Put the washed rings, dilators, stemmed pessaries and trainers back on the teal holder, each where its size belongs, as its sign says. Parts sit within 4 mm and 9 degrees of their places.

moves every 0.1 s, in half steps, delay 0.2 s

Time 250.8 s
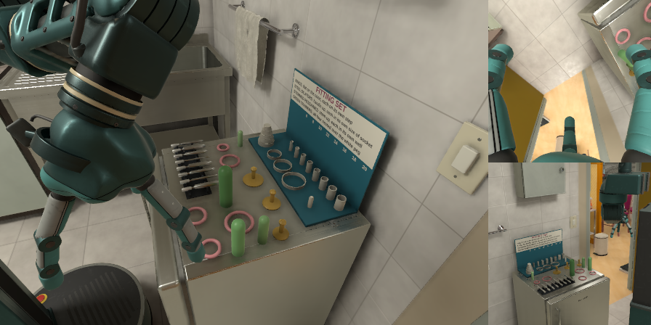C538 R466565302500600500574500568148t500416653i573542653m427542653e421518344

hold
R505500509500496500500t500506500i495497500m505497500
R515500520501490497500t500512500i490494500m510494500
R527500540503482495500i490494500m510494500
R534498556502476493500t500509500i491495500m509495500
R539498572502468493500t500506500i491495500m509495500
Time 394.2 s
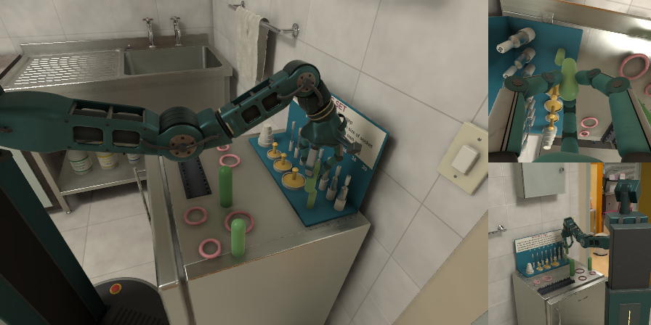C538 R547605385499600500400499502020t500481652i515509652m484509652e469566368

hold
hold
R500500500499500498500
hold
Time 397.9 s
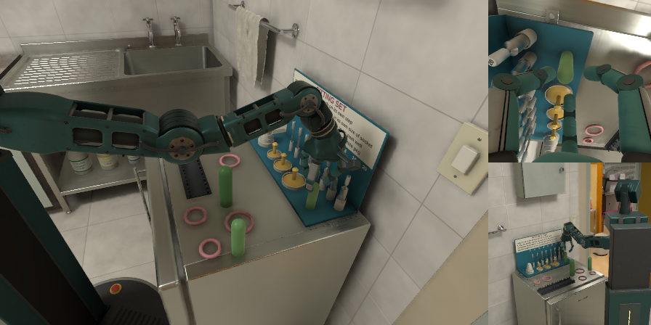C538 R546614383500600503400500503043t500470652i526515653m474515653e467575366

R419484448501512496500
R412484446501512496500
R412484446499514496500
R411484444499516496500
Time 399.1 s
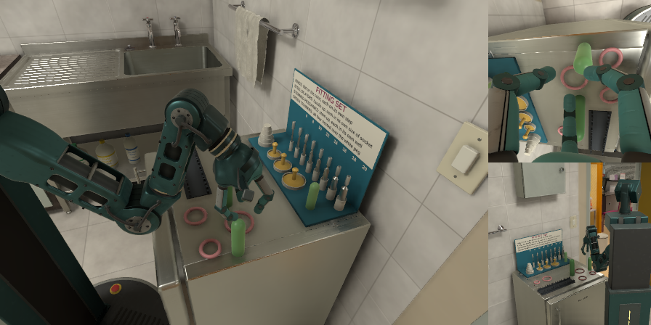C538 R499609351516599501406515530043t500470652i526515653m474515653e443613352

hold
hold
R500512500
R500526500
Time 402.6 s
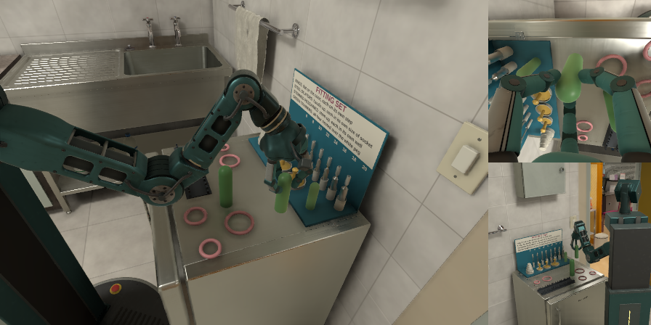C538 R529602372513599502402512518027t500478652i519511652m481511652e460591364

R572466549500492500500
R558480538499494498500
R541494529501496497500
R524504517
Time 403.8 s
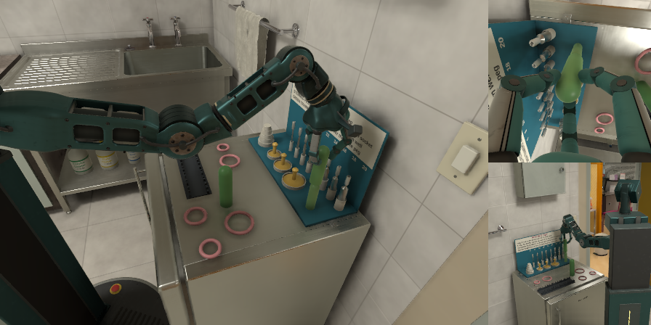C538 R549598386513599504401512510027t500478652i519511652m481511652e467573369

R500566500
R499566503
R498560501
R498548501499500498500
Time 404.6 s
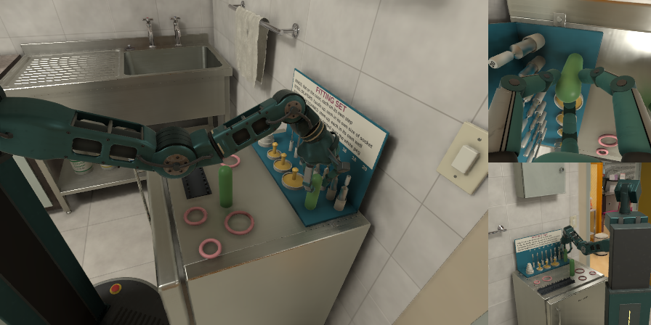C538 R549620386513599503401513510027t500478652i519511652m481511652e463584368

R500500500
Rt500506497i492495496m508495496
Rt500502499i497498499m503498499
Rt500499500i501500500m499500500
Rt500499500i501501500m499501500
Rt500498500i502501500m498501500
Rt500498500i502501500m498501500
Rt500494500i505503500m495503500
Rt500492500i507504500m492504500
hold
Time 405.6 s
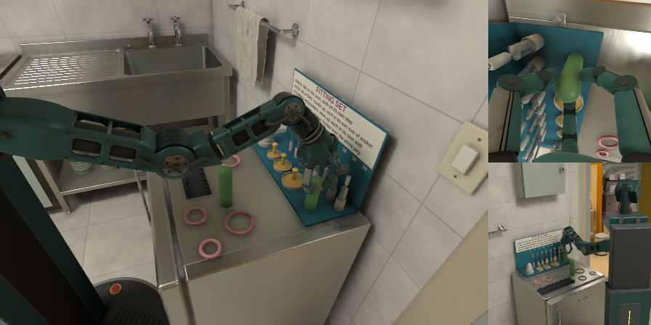C538 R549620386513599503401513510033t500475652i521512653m479512653e463584368

hold
Ri502501500
hold
R500498500
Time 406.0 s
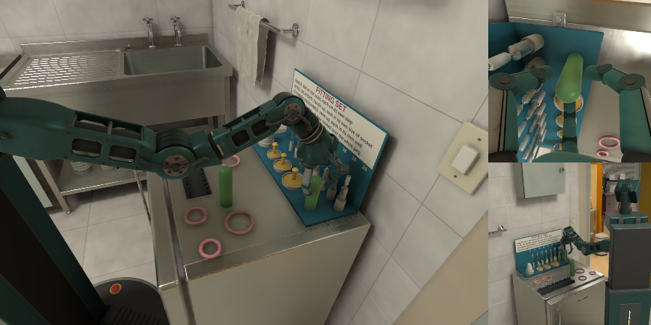C538 R549620386513599503401513510049t500468652i528516653m472516653e463584368

R500484500
R498464501
R490444501
R475436501500498500500
R443448505501494497500
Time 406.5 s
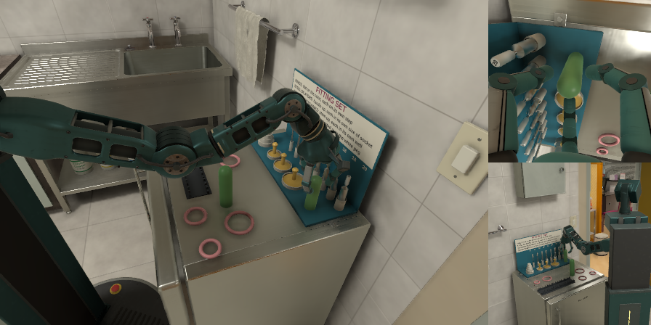C538 R549615386514599504401513510049t500467652i528516653m471516653e464582368

R412468507503492495500
R394482508503492495500
R388488510501490496500
R388492510501490496500
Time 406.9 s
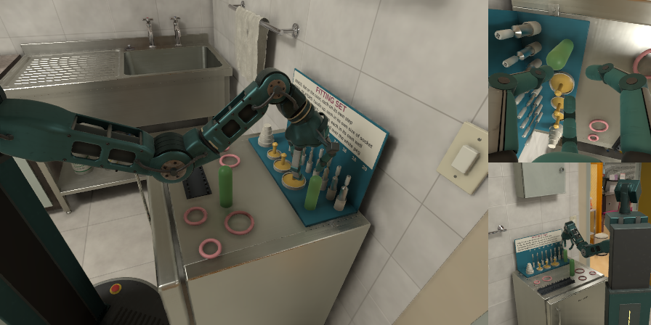C538 R535606387517598505402516507049t500467652i528516653m471516653e457594369

R388492510501490496500
R387492508501490497500
R389494508501490497500
R398500509501490497500
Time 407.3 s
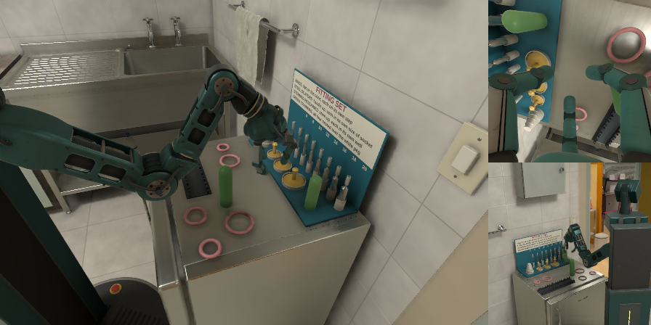C538 R512603389521597508402521500049t500467652i528516653m471516653e446606370

R412504507501492497500
R437512505
R459518504500496500500
R480516502
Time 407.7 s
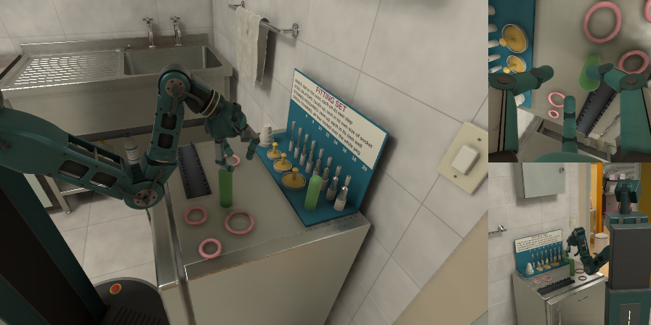C538 R492603391524597511403525494049t500467652i528516653m471516653e437613371

hold
hold
hold
R502512499
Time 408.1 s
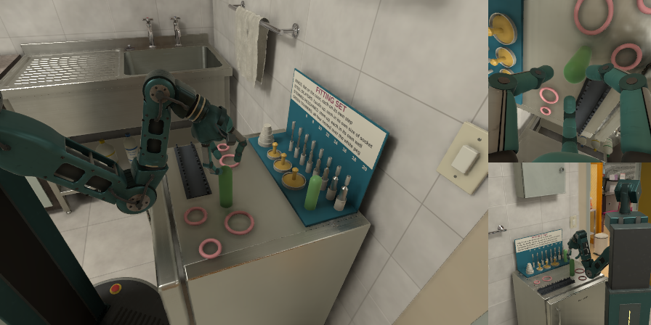C538 R488606391524597511403525493049t500467652i528516653m471516653e434615371

R500528500
R500542500
R500548500
R500544500
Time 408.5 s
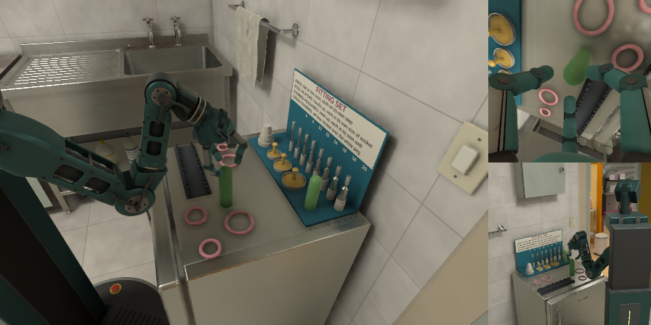C538 R488609391524597511403524493049t500467652i528516653m471516653e431618369

R500534500
R500520500
hold
hold
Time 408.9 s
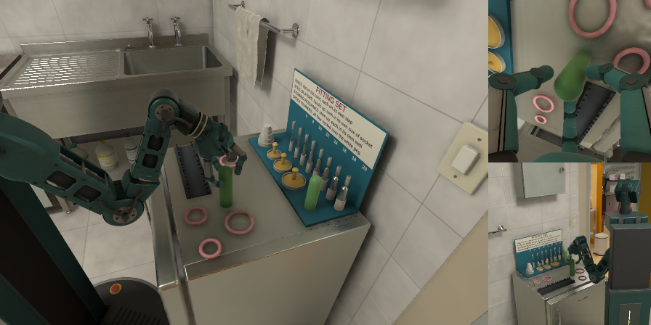C538 R488618391523597511403524493049t500467652i528516653m471516653e425621366

hold
Rt500504500i495497500m505497500
hold
Rt500504500
Rt500504501i495497500m505497500
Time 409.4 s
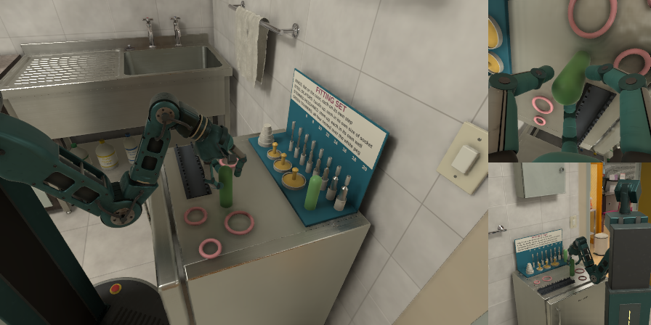C538 R488618391524597511403524493043t500470652i525515653m474515653e425621366

Rt500504501i495497500m505497500
Rt500505500i495497500m505497500
Rt500502499i497498499m503498499
Rt500505497i493496496m508496496
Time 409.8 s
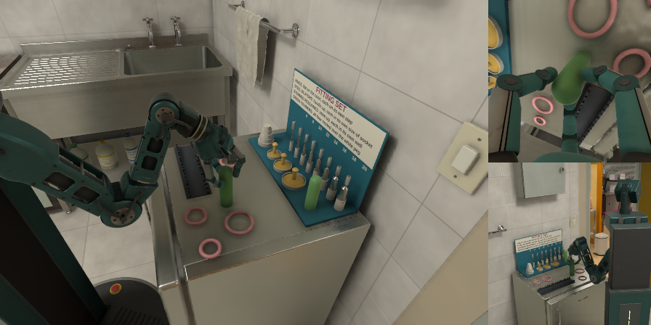C538 R488618391524597511403524493036t500474653i522513654m477513654e425621366

Rt500509496i489493494m512493494
Ri488493494
R502492499
R504476499
R520460498500502500500
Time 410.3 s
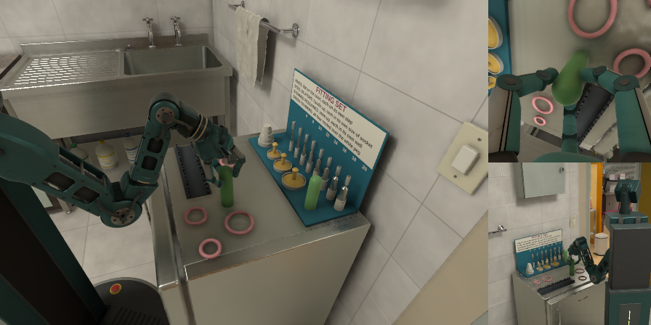C538 R488618391524597511403524493034t500474652i522512652m478512653e426621366

R543452497501504502500
R568450495501506502500
R586448494501506502500
R594448491499508503500
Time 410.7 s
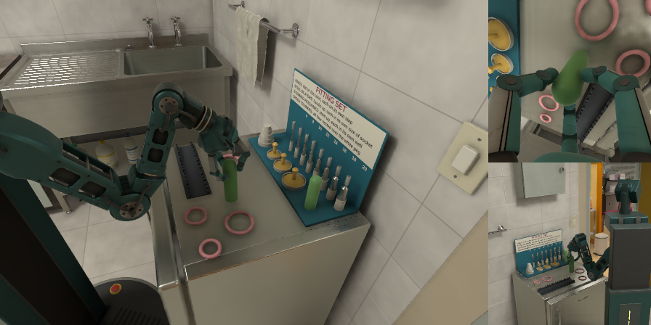C538 R494610391523597510403524495034t500474652i522512652m478512653e436614369

R598448490499510503500
R598448492498510501500
R596448493500510500500
R596450491500510500500
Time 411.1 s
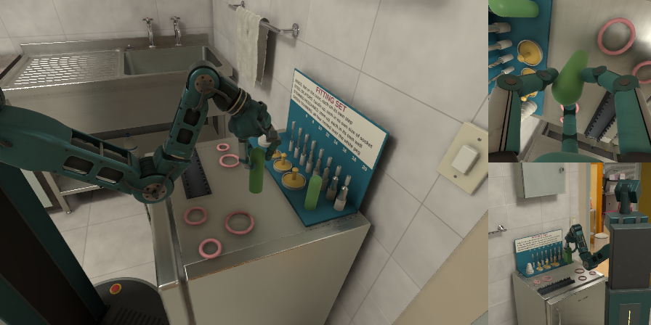C538 R514599389521597508402521501034t500474652i522512652m478512653e452599370

R596450493500508500500
R592452492500508500500
R584458494500508500500
R570472495
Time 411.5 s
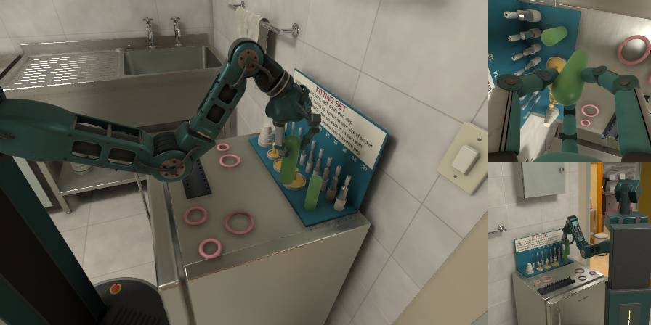C538 R537587387520598506402519508034t500474652i521512652m478512653e464581370

R551488496499504498500
R531500499
R515502500
hold
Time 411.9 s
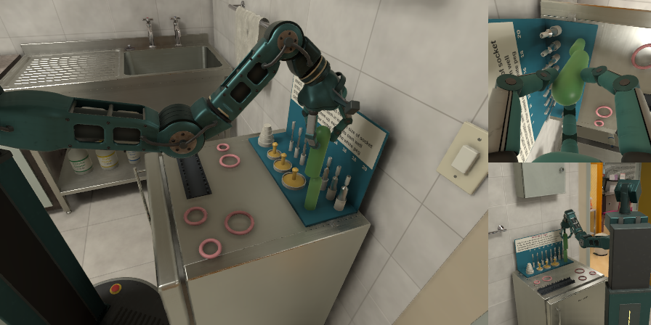C538 R548584386519598505402519511034t500474652i521512652m478512653e468569369

hold
hold
R501514502501500497500
R501532502
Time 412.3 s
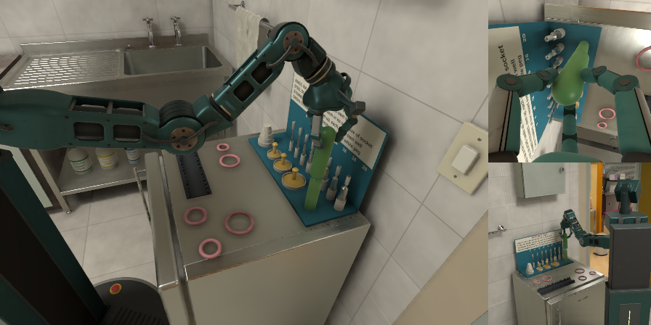C538 R549584386520598505403520511034t500474652i522512652m478512653e468569369

R501550502
R500558500
R500572500
R500580500
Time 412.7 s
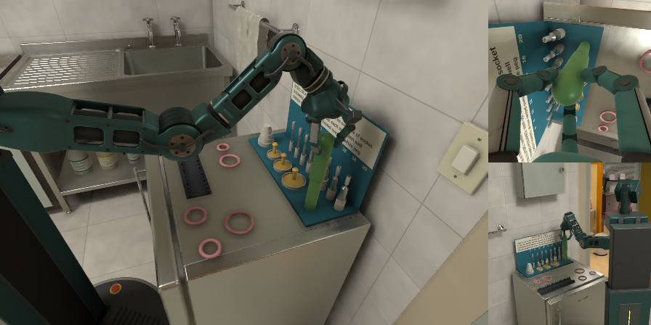C538 R549591386521598506403520511034t500474652i521512652m478512653e466576369

R498582501
R498576501
R500558500
R500542500
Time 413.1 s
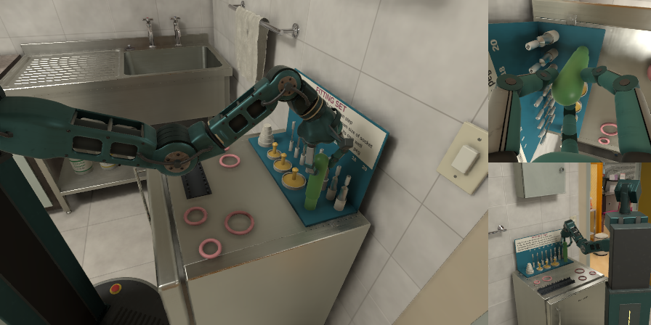C538 R549608386521598506403520511034t500475652i521512652m478512653e462585368

R500522500
hold
hold
Rt500506498i492495497m509495496
